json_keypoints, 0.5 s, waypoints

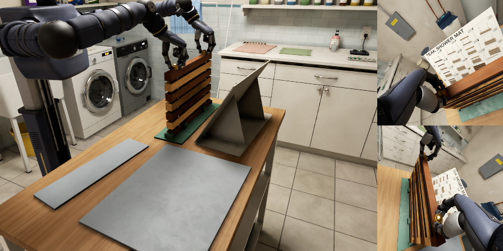R 564 -59 292, 0 -1 -100, 81 58 -1, 18, tips 15 30 124, 24 63 125, 7 64 125, -10 41 57, -22 41 52. L 644 211 293, -1 1 -100, -98 20 1, 18, tips 16 -30 124, 24 -64 126, 6 -62 125, -9 -41 57, -21 -41 52. Base. Camera 788 -1030 550, -16 87 -46, 99 17 -1
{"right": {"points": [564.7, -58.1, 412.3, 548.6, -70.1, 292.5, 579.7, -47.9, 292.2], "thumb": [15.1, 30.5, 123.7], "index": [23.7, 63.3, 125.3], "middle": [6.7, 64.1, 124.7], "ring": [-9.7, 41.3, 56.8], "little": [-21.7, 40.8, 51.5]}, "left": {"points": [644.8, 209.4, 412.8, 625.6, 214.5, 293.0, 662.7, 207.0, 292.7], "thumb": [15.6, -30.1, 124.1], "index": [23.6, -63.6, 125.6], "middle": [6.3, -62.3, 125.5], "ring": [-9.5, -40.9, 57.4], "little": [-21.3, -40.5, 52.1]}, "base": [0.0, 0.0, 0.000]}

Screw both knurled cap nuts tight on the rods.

{"right": {"points": [566.6, -58.3, 412.0, 554.6, -55.3, 292.1, 577.3, -61.5, 291.9], "thumb": [16.5, 43.2, 119.8], "index": [22.6, 57.7, 123.8], "middle": [6.2, 59.7, 123.5], "ring": [-10.3, 41.9, 56.3], "little": [-21.7, 41.8, 50.6]}, "left": {"points": [644.5, 209.9, 412.8, 639.3, 220.9, 292.9, 649.8, 200.6, 292.7], "thumb": [14.6, -42.9, 120.3], "index": [22.5, -56.2, 123.6], "middle": [6.1, -55.9, 123.1], "ring": [-10.2, -42.5, 55.7], "little": [-21.1, -40.8, 51.7]}}
